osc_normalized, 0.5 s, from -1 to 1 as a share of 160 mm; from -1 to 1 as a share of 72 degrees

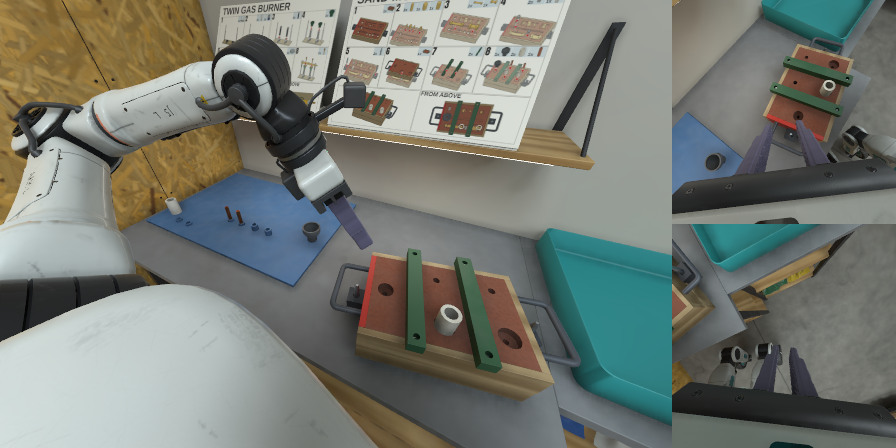R 330 -300 198, 0 1 -100, -26 -97 -1, 20. L 373 245 228, 42 -24 -88, -49 -87 0, 44. Base. Head 45 38. Camera 131 61 477, 56 55 -61, 70 -71 0

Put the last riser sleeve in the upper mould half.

[0.000, 0.000, 0.000, 0.000, 0.000, 0.000, 0.69, -0.161, 0.744, -0.094, -0.007, -0.033, 0.285, 0.31, 0.000, 0.000, 0.000, 0.000, 0.000]
